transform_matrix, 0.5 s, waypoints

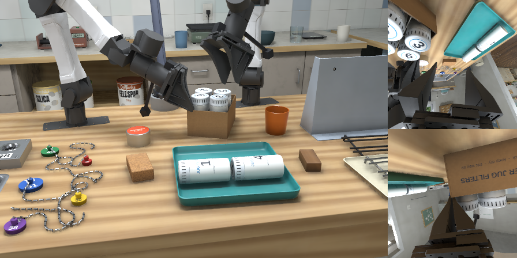R 276 8 84, 47 76 -45, -86 52 -1, 2. L 357 96 179, 28 -47 -83, 96 13 26, 66. Camera 1230 -277 426, -89 27 -38, 30 95 -1
right matrix: -0.223 -0.856 0.466 0.276 -0.386 0.517 0.764 0.008 -0.895 -0.010 -0.446 0.084; gripper: 0.002
left matrix: 0.017 0.958 0.285 0.357 0.871 0.126 -0.475 0.096 -0.491 0.256 -0.833 0.179; gripper: 0.066

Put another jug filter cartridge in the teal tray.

right matrix: -0.223 -0.855 0.468 0.276 -0.386 0.518 0.763 0.008 -0.895 -0.011 -0.446 0.084; gripper: 0.000
left matrix: -0.163 0.970 0.178 0.240 0.683 0.241 -0.689 0.131 -0.712 0.009 -0.702 0.135
